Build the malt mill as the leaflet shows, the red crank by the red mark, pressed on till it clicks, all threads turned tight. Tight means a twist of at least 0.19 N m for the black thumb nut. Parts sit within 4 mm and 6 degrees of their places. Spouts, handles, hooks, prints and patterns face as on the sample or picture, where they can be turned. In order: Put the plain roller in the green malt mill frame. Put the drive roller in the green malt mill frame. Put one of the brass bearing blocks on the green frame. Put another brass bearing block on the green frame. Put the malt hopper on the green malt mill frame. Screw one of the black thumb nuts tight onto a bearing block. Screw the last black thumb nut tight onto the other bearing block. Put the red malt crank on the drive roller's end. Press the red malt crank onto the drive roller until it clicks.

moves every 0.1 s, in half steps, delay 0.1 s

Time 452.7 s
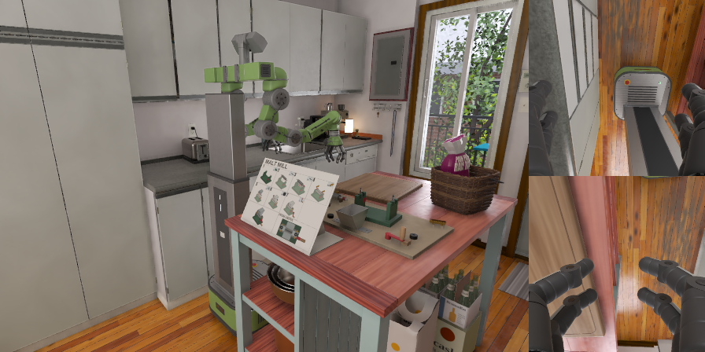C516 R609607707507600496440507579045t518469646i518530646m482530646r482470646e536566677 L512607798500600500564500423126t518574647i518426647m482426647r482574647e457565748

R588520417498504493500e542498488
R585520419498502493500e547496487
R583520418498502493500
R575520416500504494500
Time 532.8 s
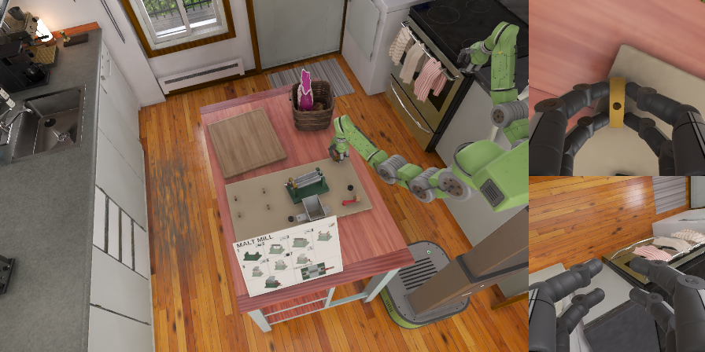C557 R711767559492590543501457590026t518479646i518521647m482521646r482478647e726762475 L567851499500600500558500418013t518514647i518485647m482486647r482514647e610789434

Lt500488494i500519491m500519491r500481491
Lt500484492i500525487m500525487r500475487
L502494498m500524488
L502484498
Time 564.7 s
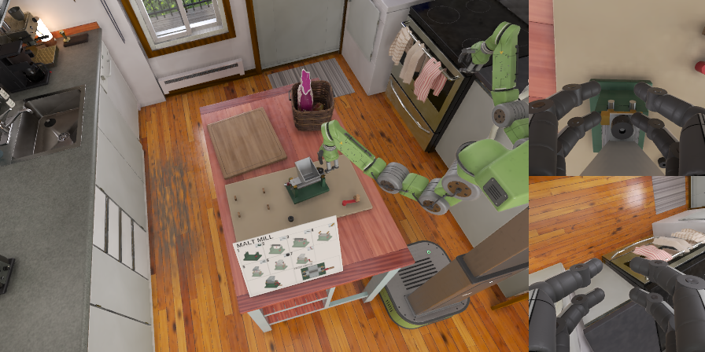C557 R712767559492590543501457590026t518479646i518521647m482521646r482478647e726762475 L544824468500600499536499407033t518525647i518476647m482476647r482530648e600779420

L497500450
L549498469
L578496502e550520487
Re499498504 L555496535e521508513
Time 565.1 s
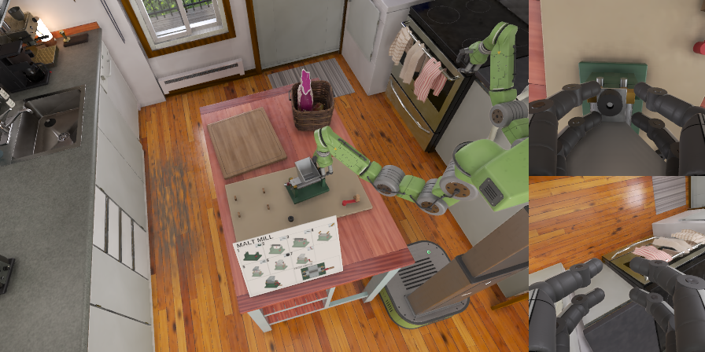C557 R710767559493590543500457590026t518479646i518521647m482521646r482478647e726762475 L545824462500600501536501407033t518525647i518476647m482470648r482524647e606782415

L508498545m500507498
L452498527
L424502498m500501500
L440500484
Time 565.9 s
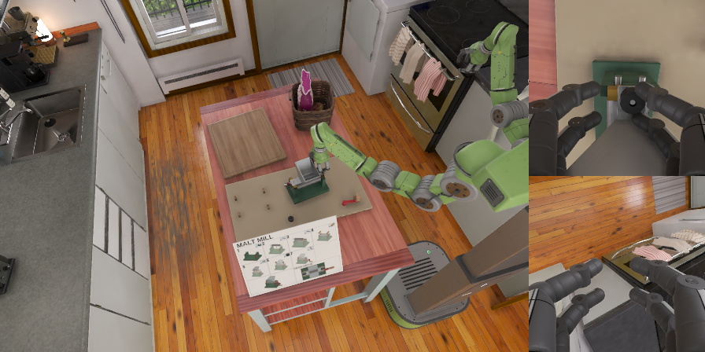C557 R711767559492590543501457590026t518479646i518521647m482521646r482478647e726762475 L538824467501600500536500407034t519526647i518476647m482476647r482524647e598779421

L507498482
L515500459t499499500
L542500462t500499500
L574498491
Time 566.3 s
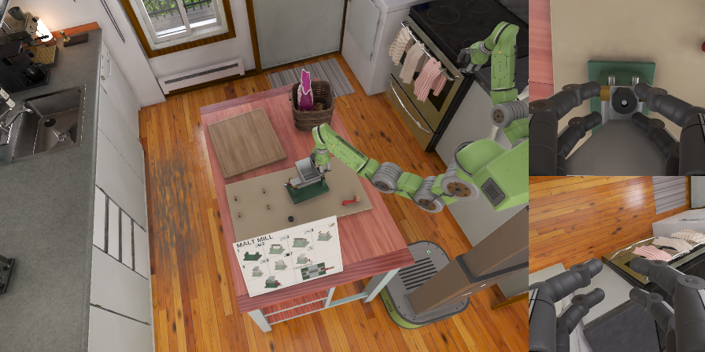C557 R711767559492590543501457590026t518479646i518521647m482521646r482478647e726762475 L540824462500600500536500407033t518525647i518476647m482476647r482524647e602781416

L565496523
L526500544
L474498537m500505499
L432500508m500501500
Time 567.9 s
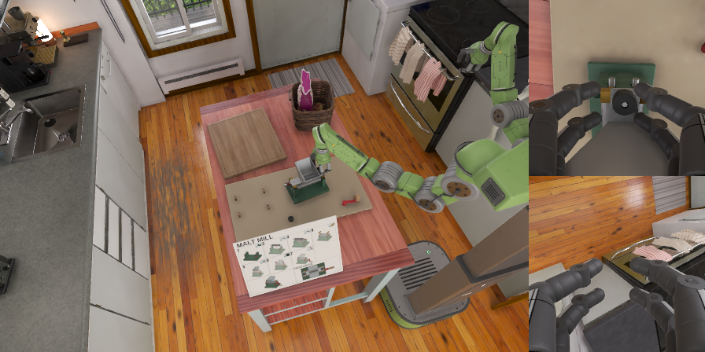C557 R711767559493590543501457590026t518479646i518521647m482521646r482478647e726762475 L540825462501600500536500407033t519525647i518476647m482476646r482525646e602780416

L569494522
L531498545m500507499
L474498537
L428500509m500502500
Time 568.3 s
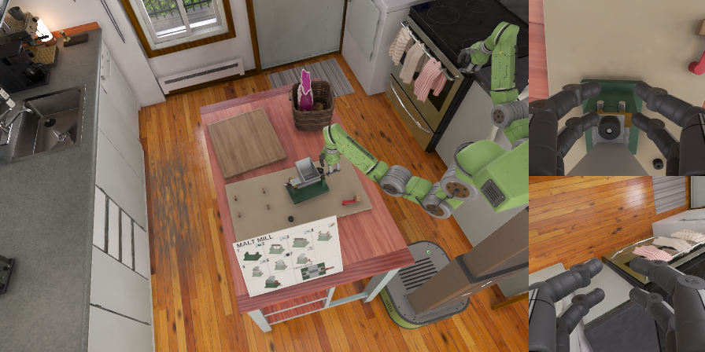C557 R712767559492590543501457590026t518479646i518521647m482521646r482478647e726762475 L549824468500600500535500406033t519525647i518476647m482475646r482524647e604779419

L434500473
L470500447
L525504457r500493499
L569498487r500498500
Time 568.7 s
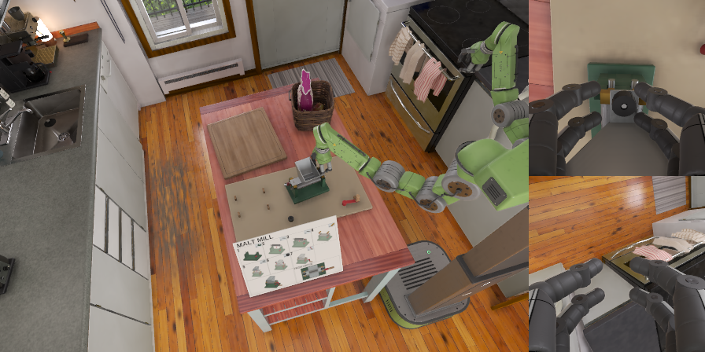C557 R712767559492590543501457590026t518479646i518521647m482521646r482478647e727762475 L540824464500600500536500407033t519525647i518476647m482476646r482526647e600778418

L567496522
L535498547
L481496538500496500500m500506499
L431498511500490500500m500501500
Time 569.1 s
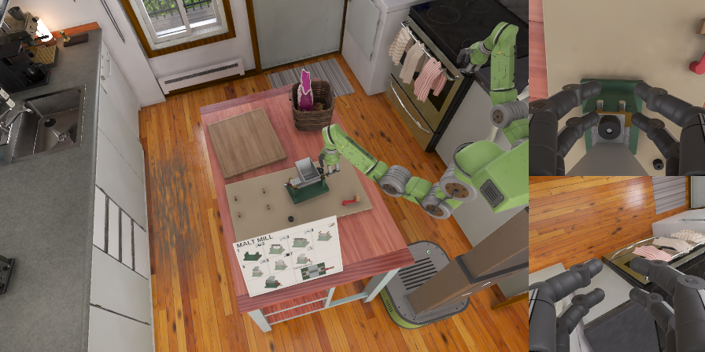C557 R712767559492590543501457590026t518479646i518521647m482521646r482478647e726762475 L549824468500600500536500407033t519525647i518476647m482475647r482524647e604779419

L438502483500480500500
L478500469500470502500
L511502480502464502500r500490498
L520502496502462500500r500496499
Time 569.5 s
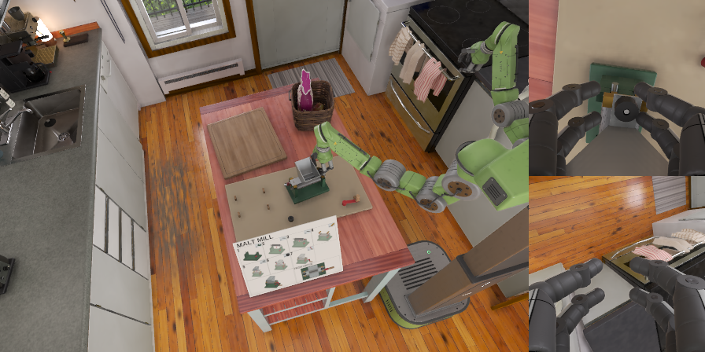C557 R712767559492590543501457590026t518479646i518521647m482521646r482478647e727762475 L541825466500600500549500413033t519525647i518476647m482476647r482527647e601777419

L518500507500470500500r500499500
hold
Lr500501500
hold
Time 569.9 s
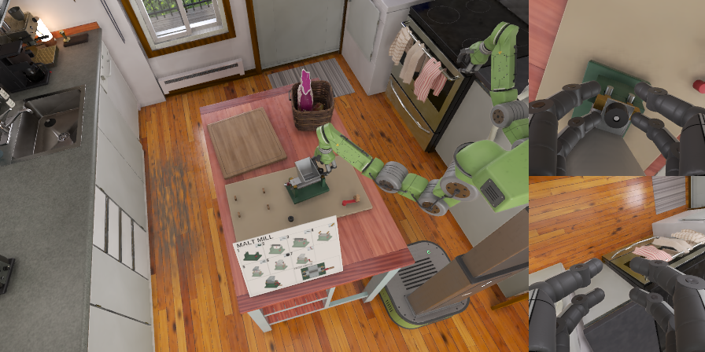C557 R711767559492590543501457590026t518479646i518521647m482521646r482478647e726762475 L544825466500600500565500424033t519525647i518476647m482476647r482524647e603777418

hold
hold
hold
L504498497
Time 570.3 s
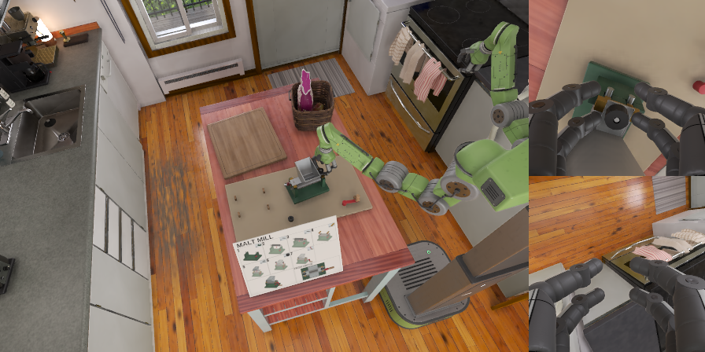C557 R711767559492590543501457590026t518479646i518521647m482521646r482478647e726762475 L544825466500600500565500424033t519525647i518476647m482476647r482525647e603777418

L504498497
hold
hold
hold
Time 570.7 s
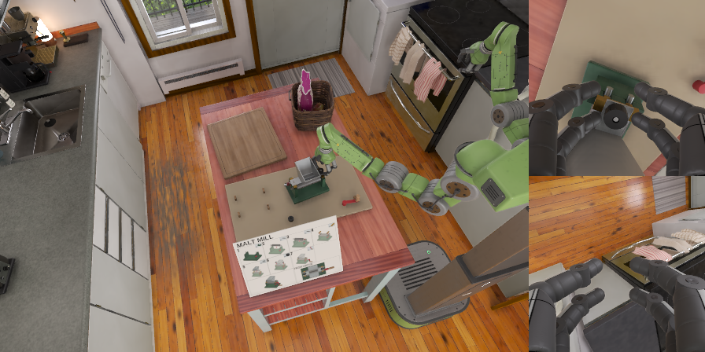C557 R711767559492590543501457590026t518479646i518521647m482521646r482478647e726762475 L544825466500600500565500424033t519525647i518476647m482476647r482525647e603777418

Lm500511500r500489500
Lm500519494r500481494
Lm500519493r500481493
Lm500519492r500481492
hold
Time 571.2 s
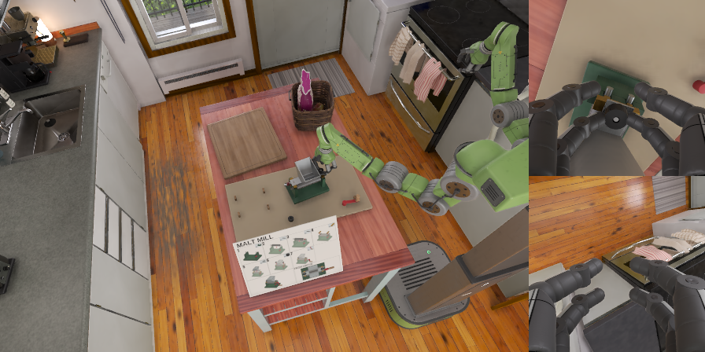C557 R711767559492590543501457590026t518479646i518521647m482521646r482478647e726762475 L544825466500600500565500424033t519525647i518476647m482482646r482518646e603777418

hold
Lr500482492
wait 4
L504494499
hold
L504494501
hold
hold
L508494497500520500500
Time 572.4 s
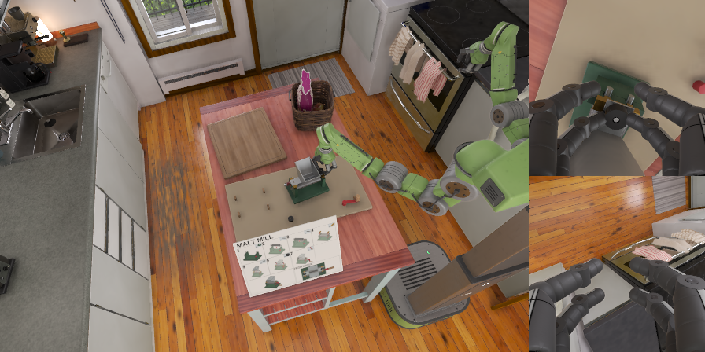C557 R711767559492590543501457590026t518479646i518521647m482521646r482478647e726762475 L544825466500600500565500424033t519525647i518476647m482482646r482517646e603777418

L509494494500542500500
L509494492500552502500
L509494492500552502500
L506494491500554500500
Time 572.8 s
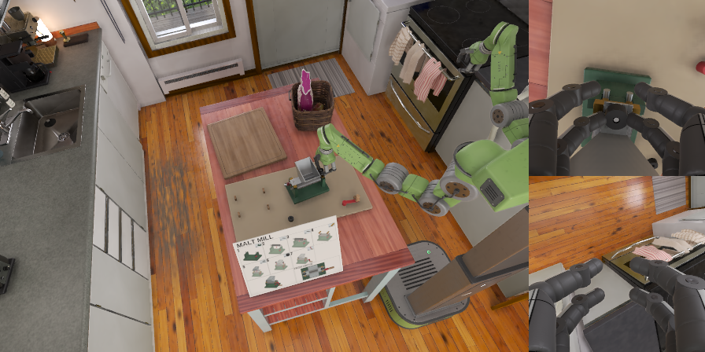C557 R711767559492590543501457590026t518479646i518521647m482521646r482478647e726762475 L544825465500600500542500409033t519525647i518476647m482482646r482518645e604778417

L506494491500552500500
L505494495500534500500
hold
hold
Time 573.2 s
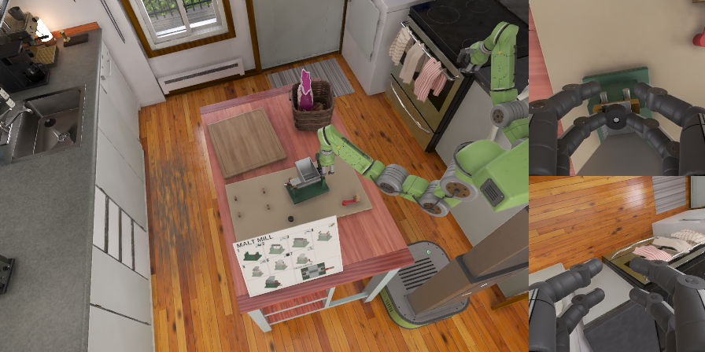C557 R711767559492590543501457590026t518479646i518521647m482521646r482478647e726762475 L545825464500600500516500401033t519525647i518476647m482482646r482518646e604780417

Lm500514495r500486494
Lm500505499r500495499
Lm500499500r500501500
L504494499500502500500t500502500i500498500m500499500r500501500
L504482497t500503500i500497500m500498500r500501500
L502466498t500503500i500496500m500498499r500501499
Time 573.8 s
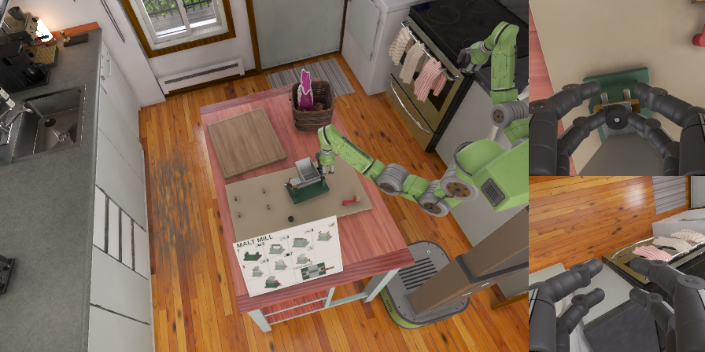C557 R711767559492590543501457590026t518479646i518521647m482521646r482478647e726762475 L545825464500600500515500401034t519525647i518475647m482480646r482521646e604779417

L502436498t500503500i500496500m500495500r500504500
L499412496t500501500i500498500m500492500r500507500
L496402489
L491406481500498500500r500505501
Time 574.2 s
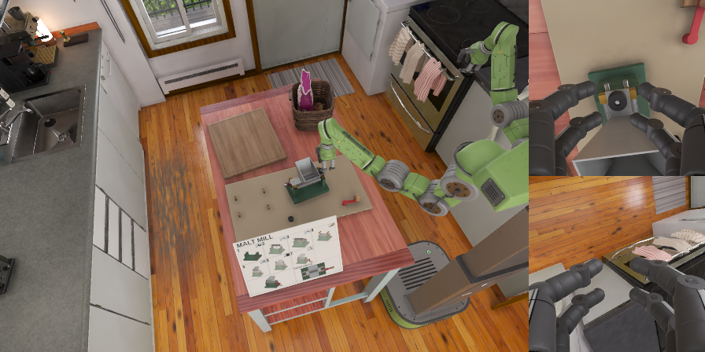C557 R711767559492590543501457590026t518479646i518521647m482521646r482478647e726762475 L545813464500600500515500401042t519529647i518471647m482476646r482524646e603772417

L480418471
L470434459500498500500
L460450446500498500500
L450464436500498500500
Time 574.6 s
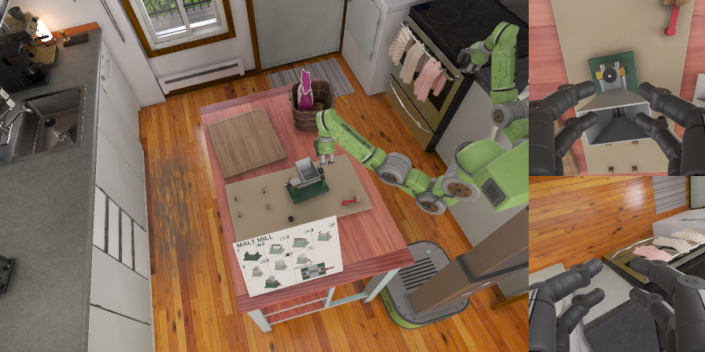C557 R711767559492590543501457590026t518479646i518521647m482521646r482478647e726762475 L540794458500600501516501401042t519529647i518471647m482472646r482528647e599757415

L441478423500496500500
Re498502502 L436490414500496500500e464476472
L433496411500496500500e458486471
L431498411498496502500e456494471
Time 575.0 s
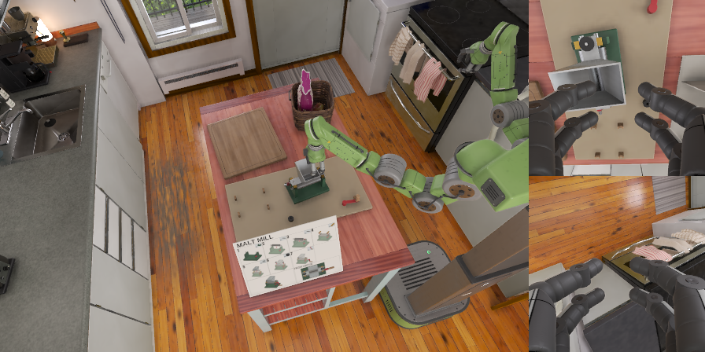C557 R711767559492590543501457590026t518479646i518521647m482521646r482478647e726762476 L526791441501600501518501402042t519529647i518471647m482472646r482528647e591752409

L436508414498496502500e455506474
L441514423500496502500
L451530434
L460542446498498502500
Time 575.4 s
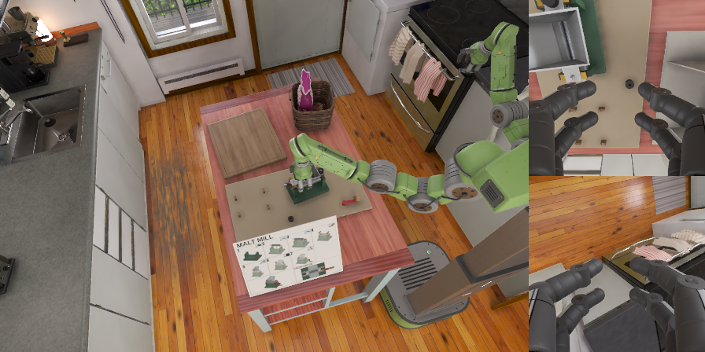C557 R711767559492590543501457590026t518479646i518521647m482521646r482478647e726763476 L514793426501600501521501402042t519529647i518471647m482472646r482528647e584753404

L470562459498498502500
Re498498502 L480576469e490544490
L491590483
L497602492
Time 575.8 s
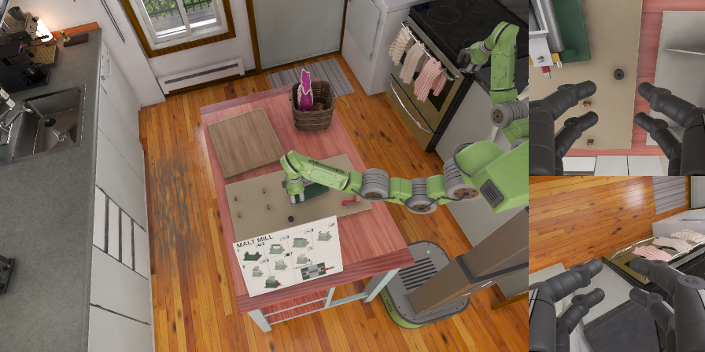C557 R711767559492590543501457590026t518479646i518521647m482521646r482478647e726763476 L506807416501600500522500402042t519529647i518471647m482472646r482528647e580763400

L502612498
L504612499
L504600501
L504586501
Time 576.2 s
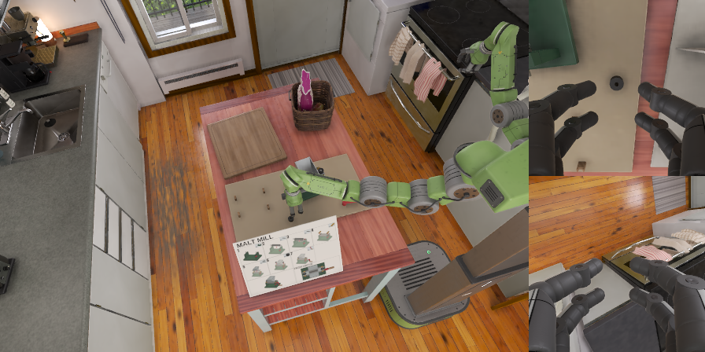C557 R711767559492590543501457590026t518479646i518521647m482521646r482478647e726763476 L506831416501600500522500402042t519529647i518471647m482472646r482528647e581774399

L504558501
L504534499
L504514501
hold
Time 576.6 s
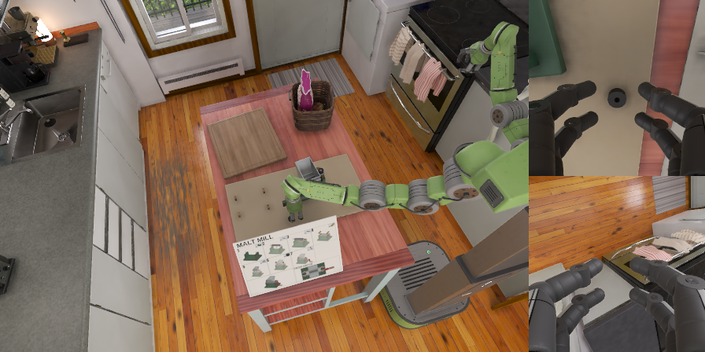C557 R711767559492590543501457590026t518479646i518521647m482521646r482478647e726763476 L506842416500600500522500402042t519529647i518471647m482472646r482528647e581778399

L504498499
hold
L502498498
L502504498500498500500
L502512498
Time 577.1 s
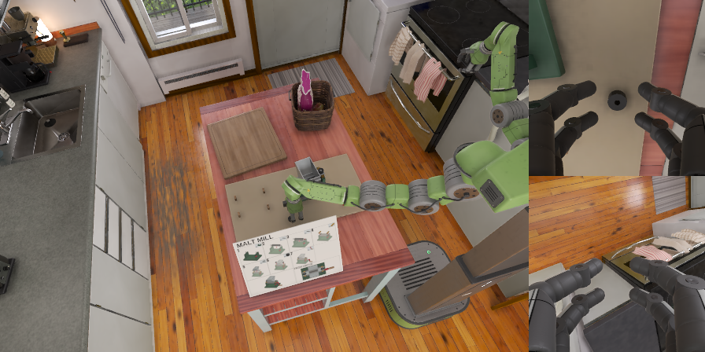C557 R711767559492590543501457590026t518479646i518521647m482521646r482478647e726763476 L506842416500600500522500402042t519529647i518471647m482472646r482528647e581778399

L504520497
L504526497
L504526497
L502524500
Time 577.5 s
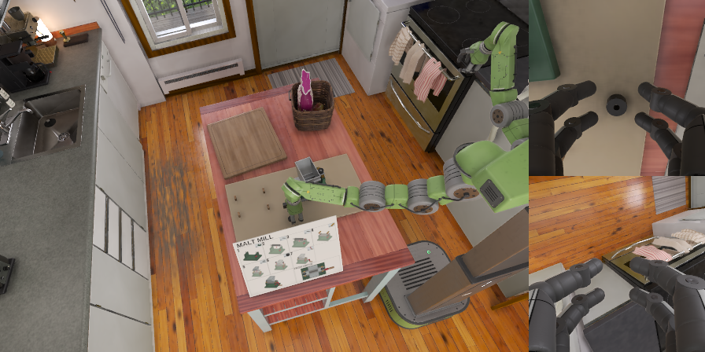C557 R711767559492590543501457590026t518479646i518521647m482521646r482478647e726763476 L506847416500600500523500403042t519529647i518471647m482472646r482528647e581779399

L502520500
L504516497
L504510497
L504504499
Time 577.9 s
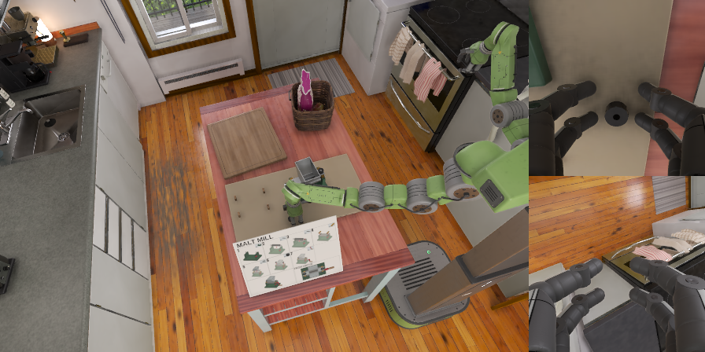C557 R711767559492590543501457590026t518479646i518521647m482521646r482478647e726763476 L506852416500600500523500403042t519529647i518471647m482472646r482528647e581781399

L502500500
hold
hold
hold
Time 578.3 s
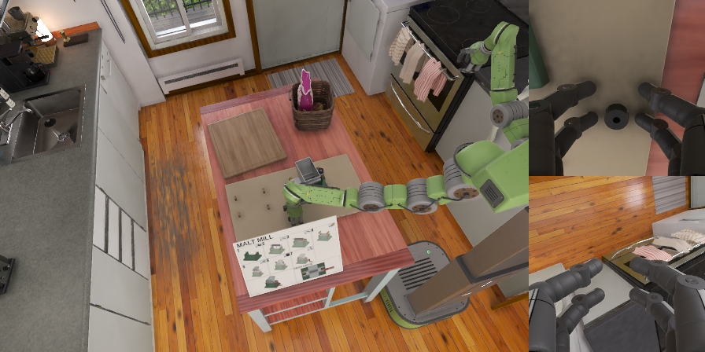C557 R711767559492590543501457590026t518479646i518521647m482521646r482478647e726763476 L506852416500600500523500403042t519529647i518471647m482472646r482528647e581781399

L504498499t500494500i500506500m500505501r500494500
L504498499500500502500t500489500i500511500m500510500
Lt500495500i500505500m500505500r500494500
Lt500495500i500506500m500506500r500494500
Lt500496498i500506498m500506498r500493498
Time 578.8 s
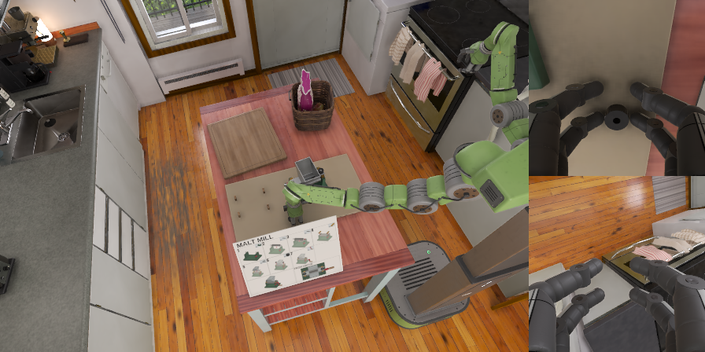C557 R711767559492590543501457590026t518479646i518521647m482521646r482478647e726763476 L506852416500600500523500403026t519521647i518479647m482479647r482522647e581781399

Lt500485495i500521492m500521492r500479492
Lt500476489i500533483m500534483r500467483
Lt500479490i500529484m500534482r500466482
Lt500511504i500486506m500499501r500500501
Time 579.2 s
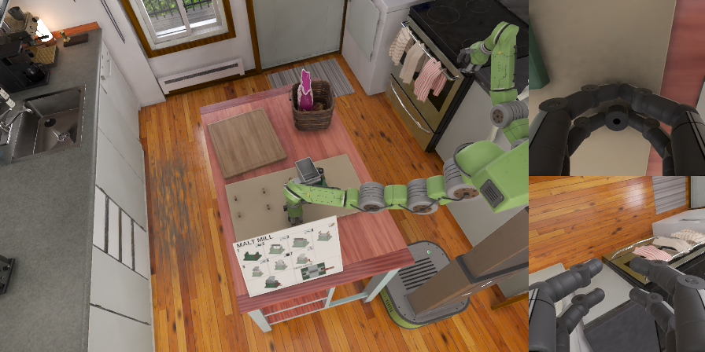C557 R711767559492590543501457590026t518479646i518521647m482521646r482478647e726763476 L506852416500600500523500403000t519507642i518497640m482483645r482518646e581781399

hold
Lt500511504i500485506m500499501r500499501
L504496497
L504492497i500497501r500497500
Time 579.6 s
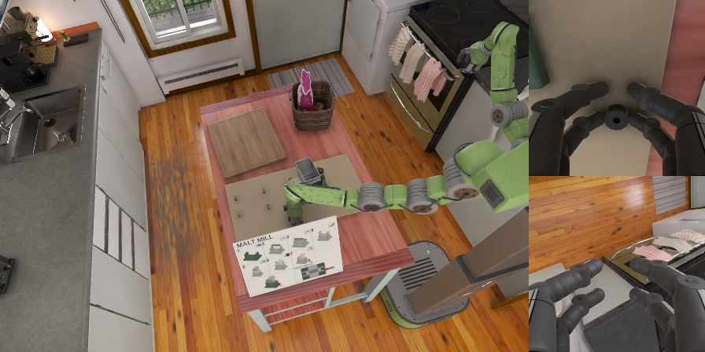C557 R711767559492590543501457590026t518479646i518521647m482521646r482478647e726763476 L506852416500600500523500403020t519518646i518482647m482480647r482520647e581781399

L504484497t500499500i500499500m500502500
L502468500t500499500i500501500m500503500r500497499
L502452500r500497499
L504434499m500504499
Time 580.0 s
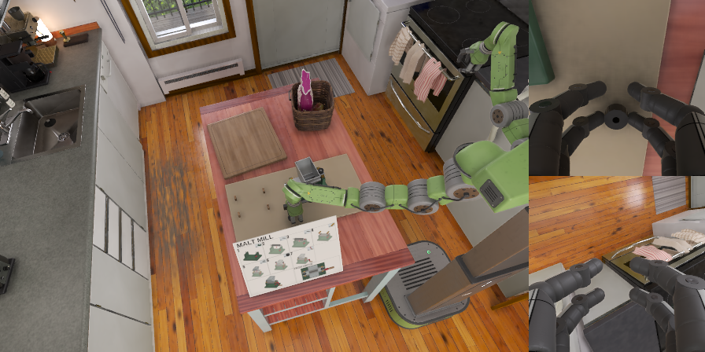C557 R711767559492590543501457590026t518479646i518521647m482521646r482478647e726763476 L506848416499600500523500403020t519518646i518482647m482480648r482519647e582781399

L504420497r500496499
L502400498
L504386497m500505498r500496498e492454503
L504378499e487448504
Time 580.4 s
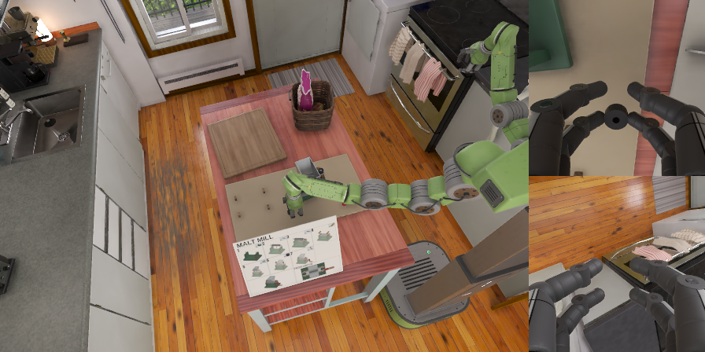C557 R711767559492590543501457590026t518479646i518521647m482521646r482478647e726763476 L506827416499600500523501403019t519518646i518482647m482480647r482519647e582773399

L502378500
L502388500r500495498
L502404498
L504430497m500505498
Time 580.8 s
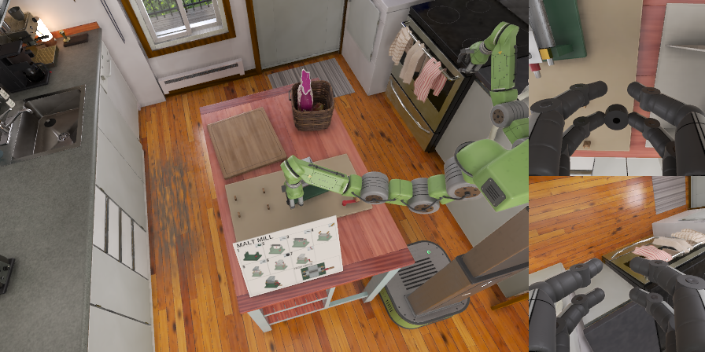C557 R711767559492590543501457590026t518479646i518521647m482521646r482478647e726762476 L506804416499600500523501403019t519518646i518482647m482481647r482519647e580760400

L504456497
L504480499m500506498r500495499
hold
Lr500494499
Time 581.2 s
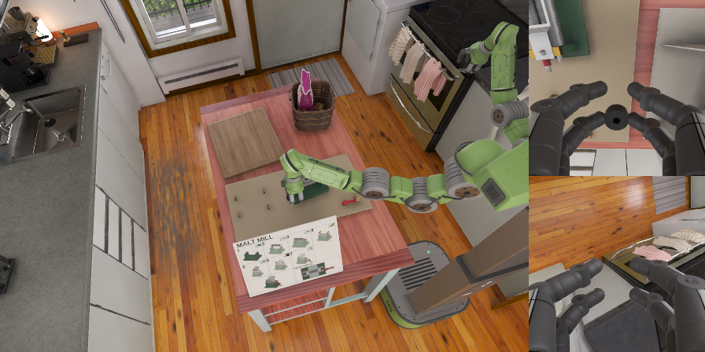C557 R711767559492590543501457590026t518479646i518521647m482521646r482478647e726762476 L506799416499600500523500403019t519518646i518482647m482481647r482519647e579756400

hold
Lm500506499
hold
Lm500507499r500493498
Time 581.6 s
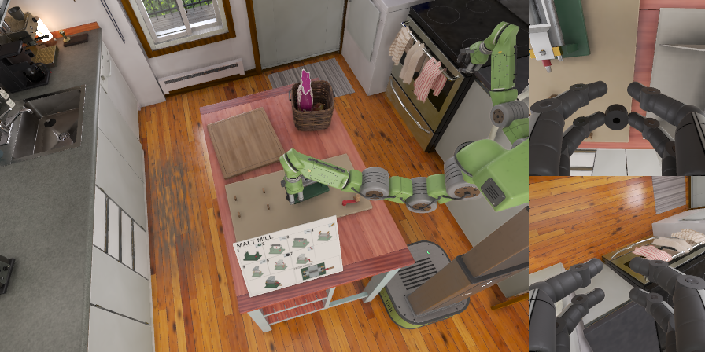C557 R711767559492590543501457590026t518479646i518521647m482521646r482478647e726762476 L506799416500600500523500403019t519518646i518482647m482481647r482519647e579756400

Lm500507498
hold
hold
Lr500493497
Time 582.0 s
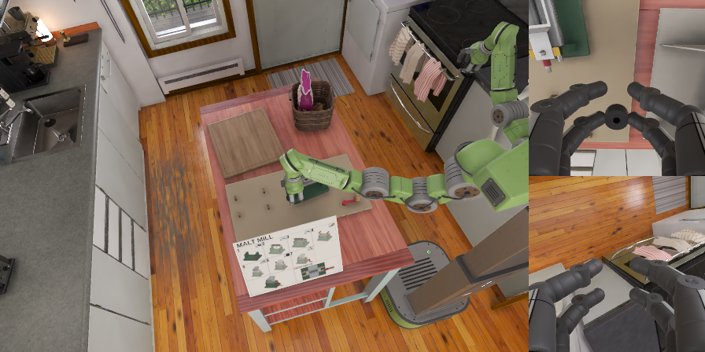C557 R711767559492590543501457590026t518479646i518521647m482521646r482478647e726762476 L506799416500600500523500403019t519518646i518482647m482481647r482519647e579756400

L504498497 B501500500
Lm500507497r500492497 B503499501
B505498501
Lm500508497 B506498502
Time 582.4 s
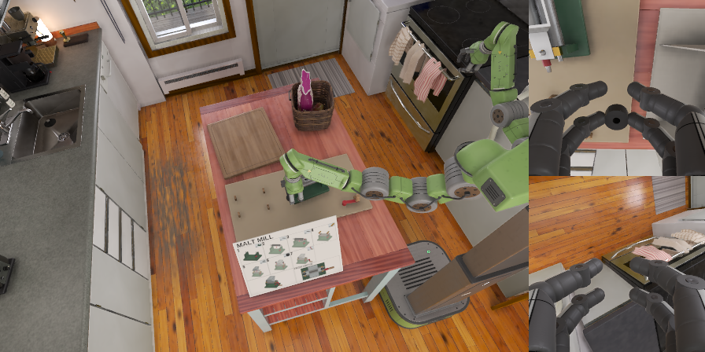C557 R711767560492590543500457590026t518479646i518521647m482521646r482478647e726762477 L506799416500600500523500403019t519518646i518482647m482481647r482519646e579756401

B507498502
B508498502
Lr500492498 B509497502
B509497502
